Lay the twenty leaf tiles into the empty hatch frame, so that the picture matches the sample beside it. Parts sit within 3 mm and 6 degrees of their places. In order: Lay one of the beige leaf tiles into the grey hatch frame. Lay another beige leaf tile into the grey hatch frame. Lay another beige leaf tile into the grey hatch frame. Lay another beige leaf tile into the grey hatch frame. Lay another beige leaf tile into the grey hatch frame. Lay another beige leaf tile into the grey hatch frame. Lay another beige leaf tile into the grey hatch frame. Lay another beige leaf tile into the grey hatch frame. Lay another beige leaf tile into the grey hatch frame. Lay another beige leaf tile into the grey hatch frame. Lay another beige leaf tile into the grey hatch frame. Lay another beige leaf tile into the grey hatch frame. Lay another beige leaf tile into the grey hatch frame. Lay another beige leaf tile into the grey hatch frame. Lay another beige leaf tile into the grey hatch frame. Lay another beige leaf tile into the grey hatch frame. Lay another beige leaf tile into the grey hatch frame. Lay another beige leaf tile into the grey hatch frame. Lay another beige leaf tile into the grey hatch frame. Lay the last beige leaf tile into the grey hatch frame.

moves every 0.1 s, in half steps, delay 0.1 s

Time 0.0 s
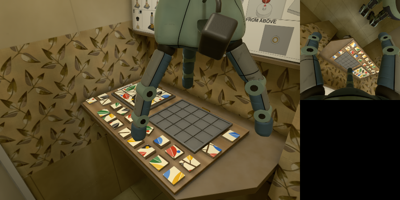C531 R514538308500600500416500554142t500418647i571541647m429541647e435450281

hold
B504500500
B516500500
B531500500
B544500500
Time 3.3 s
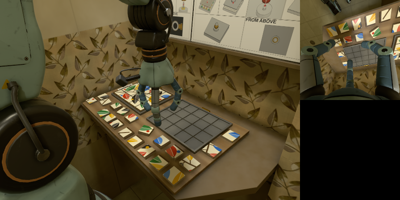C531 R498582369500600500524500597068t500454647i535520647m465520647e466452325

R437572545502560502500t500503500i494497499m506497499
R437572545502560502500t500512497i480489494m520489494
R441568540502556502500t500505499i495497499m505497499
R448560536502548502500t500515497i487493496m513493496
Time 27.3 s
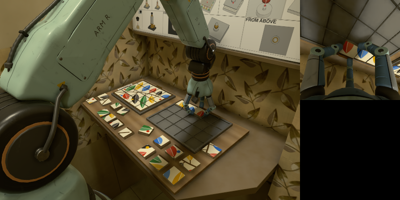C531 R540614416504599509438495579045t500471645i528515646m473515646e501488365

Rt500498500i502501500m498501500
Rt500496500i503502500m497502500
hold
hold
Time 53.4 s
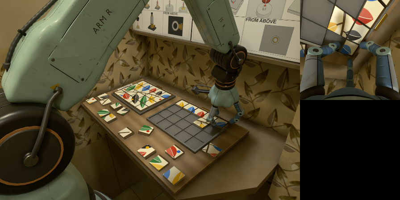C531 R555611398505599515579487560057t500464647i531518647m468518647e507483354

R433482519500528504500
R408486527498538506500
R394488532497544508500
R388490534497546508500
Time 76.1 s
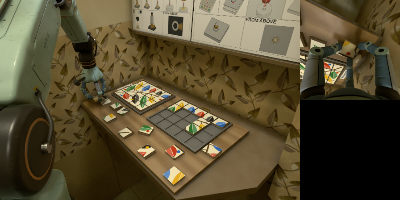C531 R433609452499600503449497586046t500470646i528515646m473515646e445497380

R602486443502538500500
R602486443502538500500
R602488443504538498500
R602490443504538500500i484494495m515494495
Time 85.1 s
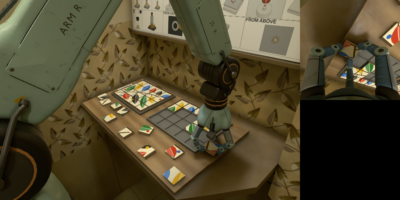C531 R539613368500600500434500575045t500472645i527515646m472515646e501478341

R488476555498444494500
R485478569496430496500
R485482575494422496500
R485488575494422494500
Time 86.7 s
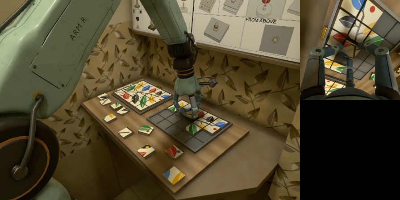C531 R531610409512599495422507438045t500472645i527515646m472515646e490487361

R500500500
hold
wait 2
R502504500
R502508500
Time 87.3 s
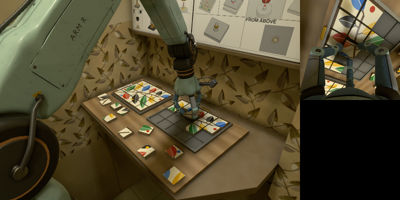C531 R531611409512599495422507438045t500472645i527515646m472515646e490487361

R502510500
R500510500
Ri483494494
R500504500
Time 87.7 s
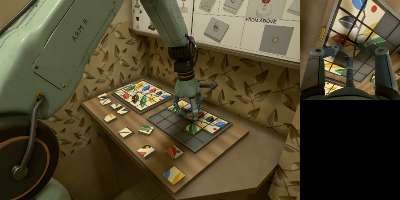C531 R531613409512599495422507438045t500472645i527515646m472515646e491488362

hold
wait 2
Rt500504499i491497498m509497498
Rt500499500i499500500m501500500
Rt500498500i502501500m498501500
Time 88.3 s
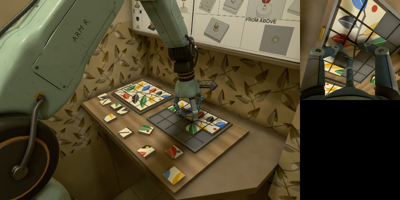C531 R531613409512599495422507438045t500472645i528515646m472515646e491488362

Rt500497500i503502500m497502500
hold
Rt500497500i501501500m499501500
Rt500497501i501501500
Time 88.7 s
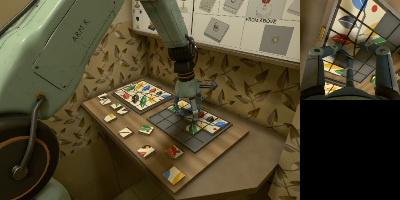C531 R531613409512599495422507438053t500468645i531517646m469517646e491488362

Rt500497501
R500496500t500497501m500501500
R500490500
R494482498500504500500m499501500
R486476497502512500500
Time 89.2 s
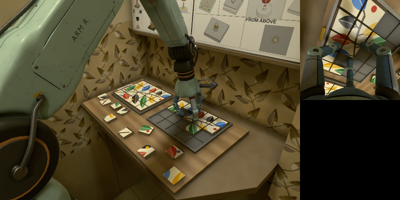C531 R531612409512599495421507439056t500464647i531518646m469518646e490487361

R467476490504526502500
R443482482506544504500
R422486477508558505500
R410492474508566505500
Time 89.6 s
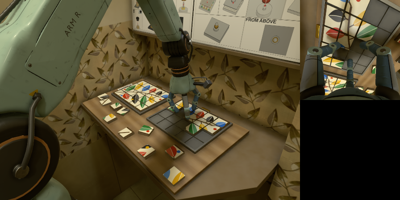C531 R523607407510599496411507456057t500464647i531518646m468518646e486482359

R404496473508572505500
R402500471507574508500
R408506473507570508500
R414514474505566508500
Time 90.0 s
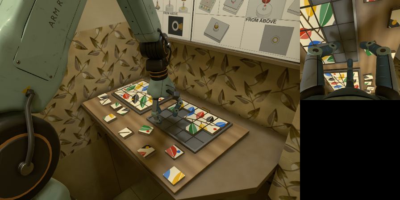C531 R503606401505600498400505508057t500464647i531518646m468518646e478474355

R432518481503552508500
R459518489502532506500
R481518493500516504500
R494514496
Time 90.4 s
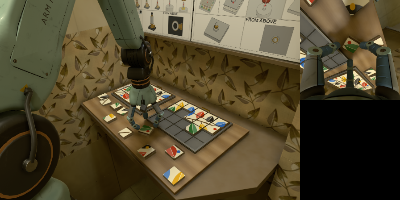C531 R488610397500600500411500545057t500464647i531518646m468518646e473472355

R498510500
hold
R500502500
hold
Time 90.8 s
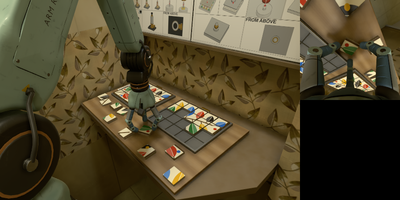C531 R487612396499600500412500547057t500464647i531518646m468518646e474474356

hold
R500508500
R500518500
R500520502
R500516500
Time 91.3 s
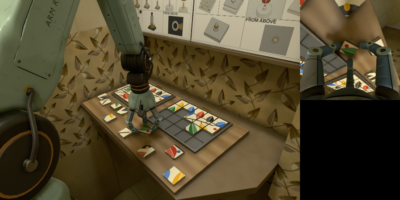C531 R487614396499600500412499547057t500464647i531518646m468518646e474475357

R500512500
R500508500
hold
hold
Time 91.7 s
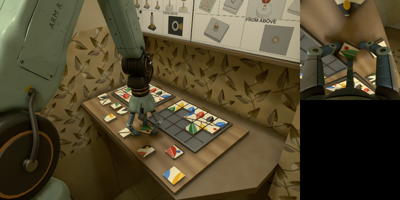C531 R487616396500600500412500547056t500464647i531518646m468518646e475476359

Rt500511500i490495500m509494500
hold
R500504500t500506500i497498500m504498500
Rt500502498i495498498m505497498
Rt500507496i488494495m512494495
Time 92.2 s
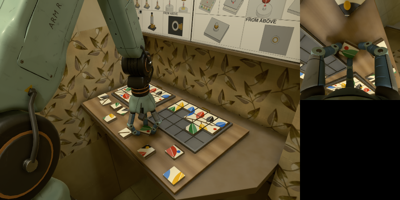C531 R487616396500600500412500547048t500469647i528516647m471516647e475476359

Rt500511495i484492493m516492493
R500498500
R500488500m515493495
R502478502500506500500t500509497
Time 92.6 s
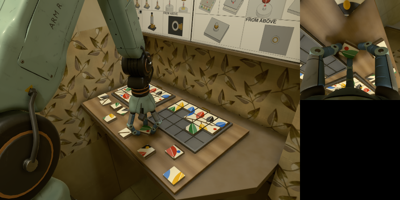C531 R487616396499600500412499547046t500470645i527515646m472515646e475476359

R504474504502514500500m515493495
R511476511502528500500
R520480521502550500500
R526484528502568500500
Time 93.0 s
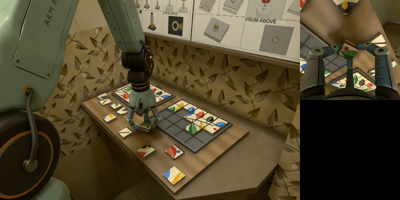C531 R488611398499600501418499557046t500470645i527515646m472515646e474474356

R529486534502580500500
R529488536502584502500
R530492534504584502500
R530494534504586502500
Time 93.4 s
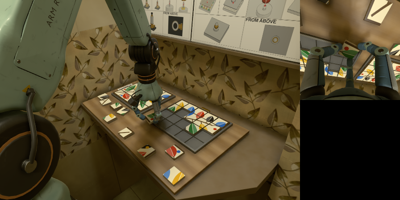C531 R494608405500600502462498593046t500470645i527515646m472515646e476475357

R531496536504586504500
R531498536504586504500i485494494m516494494
R531502536504586504500
R528504532504580504500
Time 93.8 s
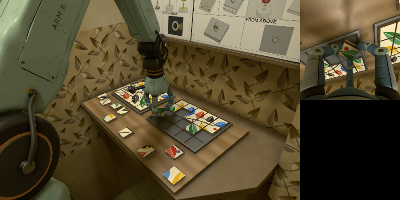C531 R502607414500600505535495594046t500470645i527515646m472516646e479479360

R526506530504574504500
R520508525502558504500
R513510515502536502500
R507512508502520500500
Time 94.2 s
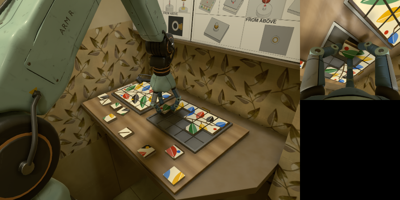C531 R506609419500600507573495568046t500470645i527515646m472516646e481482362

R502510502
R500508500
R500506498
Ri484495494
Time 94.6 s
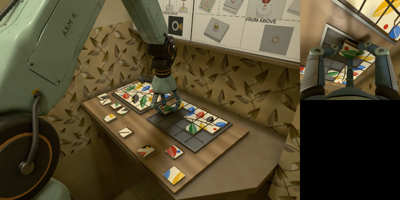C531 R507611420501600507579495561046t500470645i527515646m472516646e482484363

hold
hold
R500504502
R498510502
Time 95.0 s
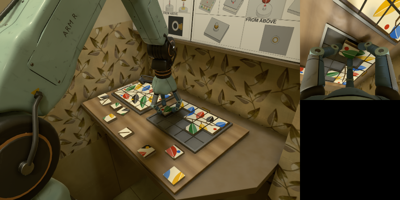C531 R507611420501600508579495562046t500470645i527515646m472516646e482484363

R498512500
R500510500
R502508500
hold
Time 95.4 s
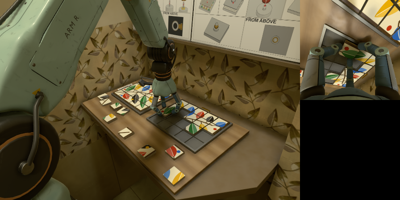C531 R507614420501600508579495562046t500470645i527515646m472516646e483485364

R500502500i484494494m517494494
hold
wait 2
Rt500504499i491497498m509497498
Rt500499500i499500500m501500500
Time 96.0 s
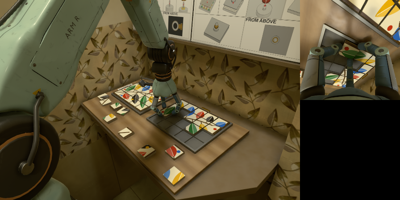C531 R507614420501600508579495562046t500470645i527515646m472516646e483486365

Rt500498500i502501500m498501500
Rt500497500i502501500m498501500
hold
Rt500498500i501501500
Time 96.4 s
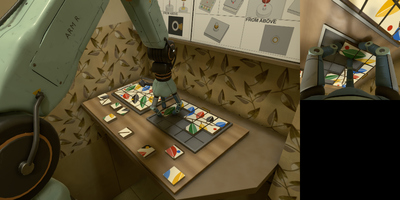C531 R507614420501600508579495562051t500468646i529516646m470517646e483486365

R500496500t500497500i502501500
R500488500t500497501
R494482498m499501501
R484476499i501501501
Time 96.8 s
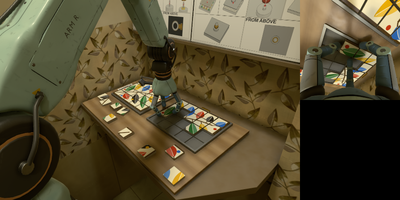C531 R507612420501600508579495562055t500464646i531517646m470517646e483485364

R466476500m499501500
R440480500498498500500
R416484500496498500500
R404486501496498500500
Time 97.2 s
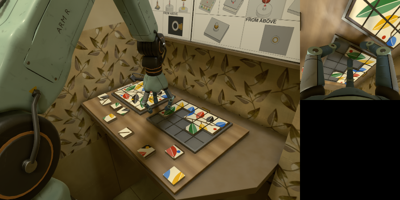C531 R497608420501600507578495562057t500464647i532518647m468518646e478481362

R400490501496498500500
R400496499496498502500
R396500499496498502500
R396504499496498502500
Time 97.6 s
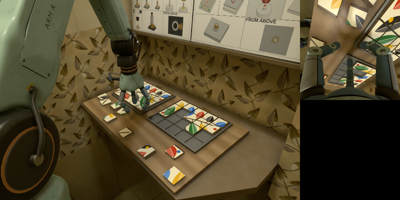C531 R475606420501600504577497564057t500464647i532518647m468518646e467477362

R404508499496498502500
R412514500496498502500
R430518501496498502500
R456518501
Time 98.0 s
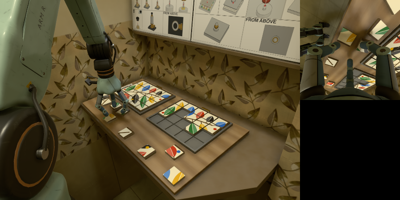C531 R452609419500600500576500565057t500464647i532518647m468518646e456478366

R480516499
R494514498
R500510500500500500500
R500506500
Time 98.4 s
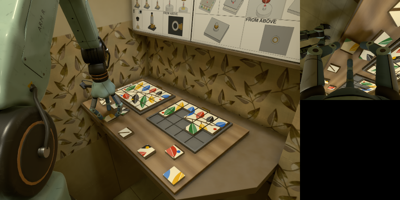C531 R450612419500600500576500565057t500464647i532518647m468518646e455480368

hold
hold
hold
R500508500
R500516500
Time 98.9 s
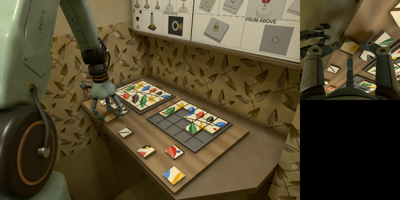C531 R450612419500600500576500565057t500464647i532518647m468518646e455480368

R500518500
R500516500
R500512500
R502508500
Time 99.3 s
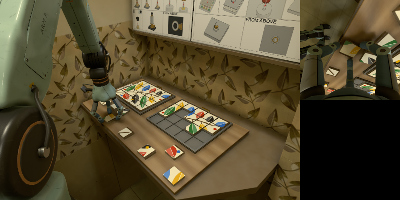C531 R450616419500600500576500565057t500464647i532518647m468518646e455482370

hold
R500504500
hold
Ri500501500
R500504498t500506500i494498500m505498500
Rt500511500i490495500m510495500
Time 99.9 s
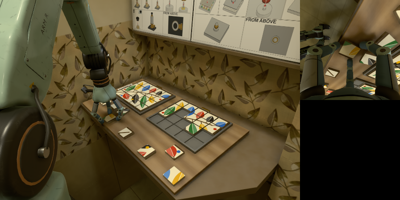C531 R450616420500600501576500565057t500464647i532518647m468518646e455482370

Rt500508500i493497500m507496500
Rt500503499i493497498m504498499
R502504498t500504497i491495496m506496497
R502496498t500509497i487492496m511494496
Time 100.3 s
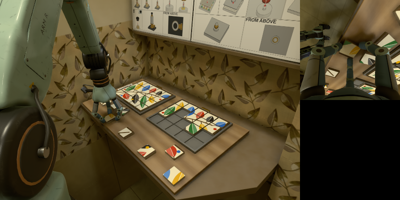C531 R450616420500600501576500565049t500469647i529517647m472516647e455482370

R502484498t500510497i486493496
R510476495i486493496m513494496
R525472490t500510497i485493495m515493495
R553474478502502500500t500511497i484492495m516492495
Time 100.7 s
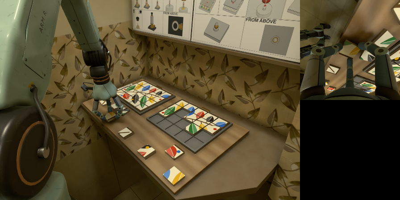C531 R451613419500600500576500565046t500471646i528516647m472515646e455480368

R578476466504502498500i483491494m517491494
R597478457506502498500t500512496i482491493m518491493
R607480452506500498500t500513496i481490493m519490493
R611482452504500498500
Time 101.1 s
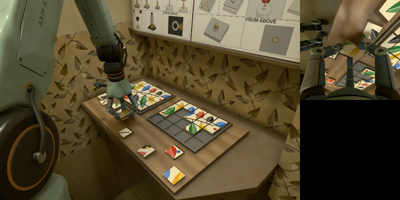C531 R473607410501600505577497564045t500471646i528516647m473515646e466473358

R611484452504502496500
R609488452506502496500
R611492452506502496500
R613496452506502498500
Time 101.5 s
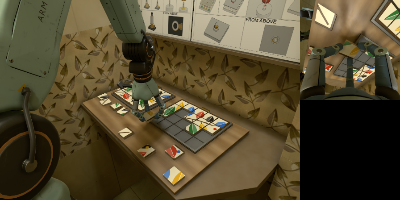C531 R494604401502600508577493563045t500472647i528515647m473515646e473470352

R611500452504502498500
R611506452504502496500i480491493m519491492
R609508452506500496500
R603512455506500496500
